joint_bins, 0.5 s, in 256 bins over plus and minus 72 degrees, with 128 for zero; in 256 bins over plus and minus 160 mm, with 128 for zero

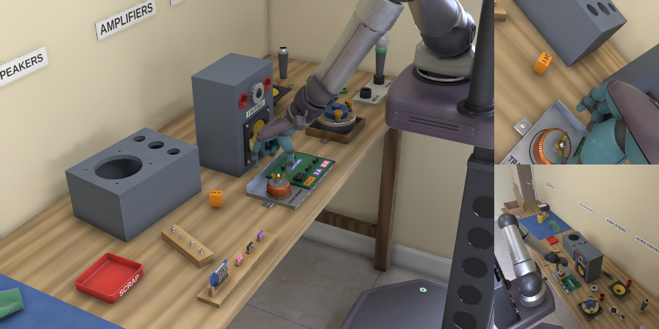R joints -85 56 -42 126 -14 -19 68, 374 262 883, 0 0 -100, 98 21 0, 44, tips 15 8 124, 15 90 126, 6 44 75, -10 40 66, -22 39 60. Torso joints 770. Base. Camera -275 1444 1691, 45 -73 -51, -86 -50 -3

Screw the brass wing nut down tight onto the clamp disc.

136 129 127 131 107 104 116 41 128 138 128 128 113 128 128 128 128 128 128 128 128 128 128 128 128 128 128
